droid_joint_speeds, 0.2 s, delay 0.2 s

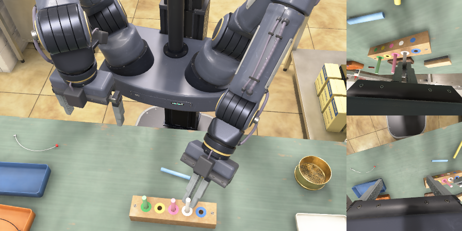R joints -35 26 -6 85 -15 80 33, 441 -59 202, 0 0 -100, 0 100 0, 110. L joints 2 20 1 119 -26 -1 -3, 527 181 79, 65 -25 -71, 35 94 0, 9. Torso joints 467. Camera 783 215 728, -58 -16 -80, -26 97 -1

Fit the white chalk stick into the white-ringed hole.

[0.00, 0.00, 0.00, 0.00, 0.00, 0.00, 0.00, 0.00, -0.04, 0.05, -0.08, 0.03, 0.01, -0.10, -0.01, 1.00, 0.000]
